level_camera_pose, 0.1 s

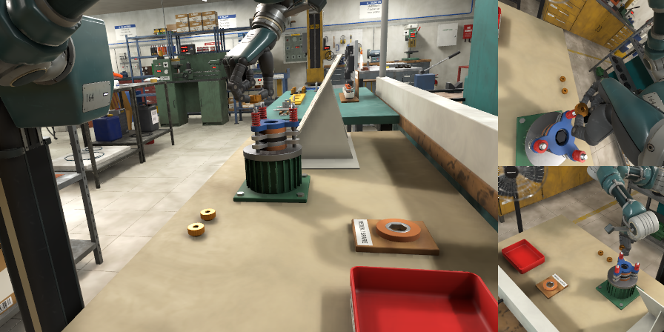R 3 77 684, 0 100 0, -75 0 -66, 11, tips 17 29 106, 17 65 108, 7 45 62, -10 43 56, -22 42 51. Base. Camera 264, -2 28 96, 100 7 0
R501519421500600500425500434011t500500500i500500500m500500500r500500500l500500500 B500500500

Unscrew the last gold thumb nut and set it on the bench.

R501518421500600500425500434000t500503499i501494497
